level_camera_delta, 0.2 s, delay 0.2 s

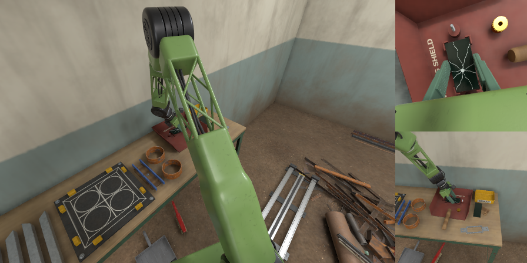R -119 683 859, 34 88 32, 69 0 -73, 50. Base. Camera 1523, 0 64 77, 100 0 0

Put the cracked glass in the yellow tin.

R500481500500500500497 B500500500
